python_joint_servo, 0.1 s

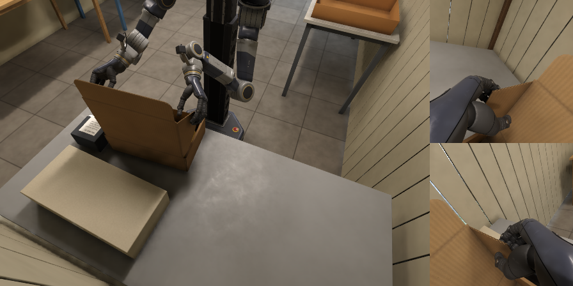R joints 28 44 -55 107 -10 -83 117, 615 -150 1043, 77 40 -50, 46 -89 0, 14, tips 16 44 119, 20 71 125, 4 74 124, -13 79 122, -28 90 109. L joints 11 37 -44 109 -32 -98 119, 578 151 1043, 84 -19 -50, -22 -98 0, 41, tips 16 -34 125, 21 -91 126, 4 -89 125, -13 -87 121, -28 -77 110. Torso joints 553. Base. Camera 1048 450 1642, -55 -21 -81, -40 92 4
right.servo_j([0.489, 0.762, -0.965, 1.864, -0.178, -1.452, 2.044])
right.gripper.move(0.014)
right.move_thumb(0.016, 0.044, 0.119)
right.move_index(0.020, 0.071, 0.125)
right.move_middle(0.004, 0.074, 0.124)
right.move_ring(-0.013, 0.079, 0.122)
right.move_little(-0.028, 0.090, 0.109)
left.servo_j([0.185, 0.641, -0.770, 1.895, -0.555, -1.709, 2.076])
left.gripper.move(0.041)
left.move_thumb(0.016, -0.034, 0.125)
left.move_index(0.021, -0.091, 0.126)
left.move_middle(0.004, -0.089, 0.125)
left.move_ring(-0.013, -0.087, 0.121)
left.move_little(-0.028, -0.077, 0.110)
torso.move(0.553)
base.move(0.000, 0.000, 0.000)

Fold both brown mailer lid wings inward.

right.gripper.move(0.007)
right.move_thumb(0.016, 0.047, 0.119)
right.move_index(0.020, 0.067, 0.124)
right.move_middle(0.004, 0.072, 0.124)
right.move_ring(-0.013, 0.076, 0.122)
left.gripper.move(0.038)
left.move_thumb(0.015, -0.038, 0.125)
left.move_ring(-0.013, -0.086, 0.121)
